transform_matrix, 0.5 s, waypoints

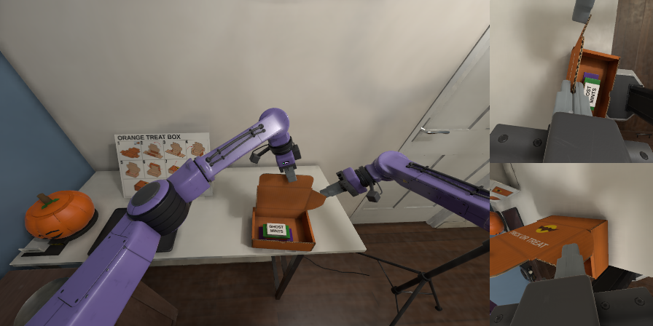R 519 -314 165, 10 70 -71, -5 -71 -70, 0. L 532 -180 245, -5 -38 -92, -100 8 2, 5. Base. Camera 134 -4 647, 76 -3 -64, -4 -100 0
right matrix: 0.993 -0.050 0.103 0.519 -0.108 -0.707 0.698 -0.314 0.038 -0.705 -0.708 0.165; gripper: 0.000
left matrix: -0.066 -0.997 -0.050 0.532 -0.920 0.080 -0.383 -0.180 0.385 0.020 -0.923 0.245; gripper: 0.005
base: 0.000 0.000 0.000

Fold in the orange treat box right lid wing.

right matrix: 0.923 -0.054 0.382 0.476 -0.306 -0.705 0.640 -0.267 0.235 -0.707 -0.667 0.165
left matrix: -0.055 -0.997 -0.046 0.534 -0.920 0.068 -0.385 -0.179 0.387 0.021 -0.922 0.242; gripper: 0.000
